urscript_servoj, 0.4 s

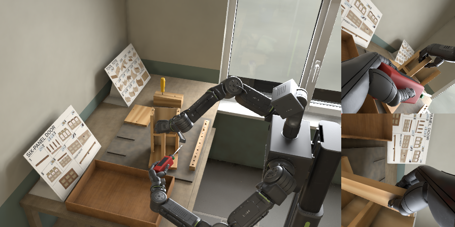R joints 122 -1 -125 76 77 -74 41, 629 -37 1069, 18 -69 -70, 95 32 -7, 11, tips 14 27 104, 17 51 105, 4 51 105, -10 50 101, -22 49 91. L joints 44 43 -40 79 142 -51 7, 575 136 1011, -30 -95 1, -95 30 -1, 33, tips 23 -16 104, 15 -64 105, 2 -60 105, -10 -56 102, -23 -59 92. Torso joints 682. Base. Camera 237 1231 2134, 22 -78 -58, -96 -28 2
servoj([2.1359, -0.0151, -2.1826, 1.3198, 1.3415, -1.2950, 0.7108]) # right
rq_move(219) # right
set_thumb([0.014, 0.027, 0.104]) # right
set_index([0.017, 0.051, 0.105]) # right
set_middle([0.004, 0.051, 0.105]) # right
set_ring([-0.010, 0.050, 0.101]) # right
set_little([-0.022, 0.049, 0.091]) # right
servoj([0.7607, 0.7557, -0.7034, 1.3834, 2.4788, -0.8894, 0.1204]) # left
rq_move(149) # left
set_thumb([0.023, -0.016, 0.104]) # left
set_index([0.015, -0.064, 0.105]) # left
set_middle([0.002, -0.060, 0.105]) # left
set_ring([-0.010, -0.056, 0.102]) # left
set_little([-0.023, -0.059, 0.092]) # left
set_torso([0.682])
set_base([0.000, 0.000, 0.0000])

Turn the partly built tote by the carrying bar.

servoj([2.1338, -0.0141, -2.1828, 1.3207, 1.3401, -1.2950, 0.7110]) # right
rq_move(204) # right
set_thumb([0.014, 0.024, 0.105]) # right
set_index([0.018, 0.055, 0.106]) # right
set_middle([0.004, 0.053, 0.105]) # right
set_ring([-0.010, 0.052, 0.102]) # right
set_little([-0.022, 0.052, 0.091]) # right
servoj([0.7616, 0.7553, -0.7041, 1.3841, 2.4786, -0.8882, 0.1218]) # left
rq_move(197) # left
set_thumb([0.021, -0.060, 0.083]) # left
set_index([0.017, -0.039, 0.098]) # left
set_middle([0.003, -0.045, 0.099]) # left
set_ring([-0.008, -0.049, 0.100]) # left
